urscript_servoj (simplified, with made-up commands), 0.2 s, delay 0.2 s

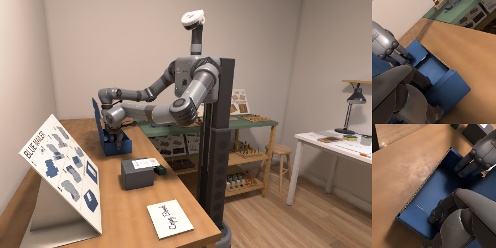R joints 28 42 -36 105 61 -91 -49, 506 -189 76, 4 -40 -92, -9 91 -40, 29, tips 17 21 124, 25 65 125, 6 69 126, -13 40 67. L joints 39 44 -59 104 77 -55 -39, 483 24 43, 3 -1 -100, 3 100 0, 7, tips 19 -37 123, 25 -61 124, 6 -59 122, -14 -43 55. Torso joints 748. Base. Camera 551 1112 452, -37 -89 -25, -93 37 4
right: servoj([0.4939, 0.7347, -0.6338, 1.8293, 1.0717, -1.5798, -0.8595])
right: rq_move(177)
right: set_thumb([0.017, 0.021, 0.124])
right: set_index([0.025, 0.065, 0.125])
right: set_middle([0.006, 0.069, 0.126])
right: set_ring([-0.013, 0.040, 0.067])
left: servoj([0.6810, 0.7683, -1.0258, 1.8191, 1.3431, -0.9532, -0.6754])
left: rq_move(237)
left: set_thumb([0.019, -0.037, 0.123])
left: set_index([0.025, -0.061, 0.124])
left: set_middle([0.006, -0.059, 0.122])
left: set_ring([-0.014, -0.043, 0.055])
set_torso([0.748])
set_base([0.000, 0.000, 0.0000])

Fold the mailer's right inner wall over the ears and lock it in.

right: servoj([0.5087, 0.7242, -0.6495, 1.8181, 1.0578, -1.5829, -0.8502])
right: rq_move(255)
right: set_thumb([0.020, 0.051, 0.115])
right: set_index([0.024, 0.053, 0.121])
right: set_middle([0.006, 0.056, 0.119])
right: set_ring([-0.013, 0.041, 0.063])
left: servoj([0.6734, 0.7494, -1.0357, 1.7650, 1.3746, -0.9548, -0.7101])
left: rq_move(255)
left: set_thumb([0.020, -0.060, 0.113])
left: set_index([0.024, -0.050, 0.120])
left: set_middle([0.006, -0.053, 0.119])
left: set_ring([-0.014, -0.043, 0.056])
set_torso([0.747])
set_base([0.000, 0.000, -0.0008])
